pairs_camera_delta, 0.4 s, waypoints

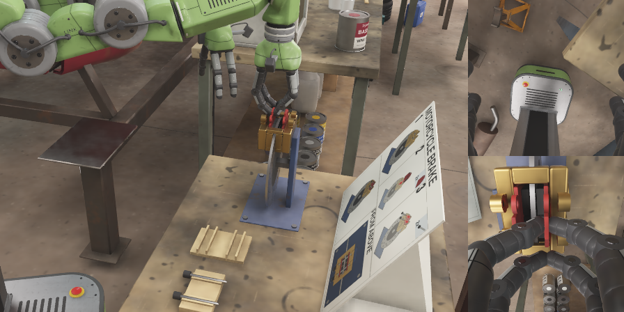R 87 -106 1140, -2 86 51, -97 -14 20, 0, tips 19 -6 146, 18 8 146, -18 6 146, -18 -4 146. L -43 -190 1358, -3 86 52, 33 49 -80, 126, tips 18 74 147, 18 -74 147, -18 -74 147, -18 74 147. Base. Camera 1520, 3 -86 -51

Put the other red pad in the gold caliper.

R: position x=+0 y=+0 z=+0 grip=+7 thumb thumb_x=+0 thumb_y=-5 thumb_z=-1 index index_x=+0 index_y=+5 index_z=+0 middle middle_x=+0 middle_y=+5 middle_z=+0 ring ring_x=+0 ring_y=-5 ring_z=+0 | base forward=+0 left=+0 turn_left=+0.0
